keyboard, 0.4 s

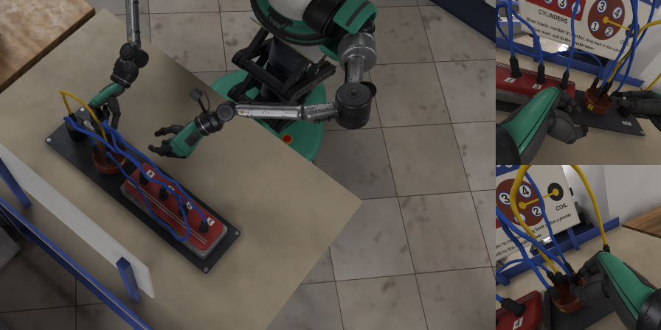R -238 1454 728, 18 57 -80, -97 -2 -23, 1, tips 18 36 124, 16 59 124, 7 45 63, -10 43 55, -22 42 50. L -110 1471 719, -76 60 26, 32 -1 95, 15, tips 15 -26 125, 15 -68 126, 7 -43 74, -10 -40 66, -22 -39 60. Base. Camera 1559, 9 91 41, 100 -10 0

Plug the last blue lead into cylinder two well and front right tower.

R> r7 x1 thumb -1 0 0 L> x1
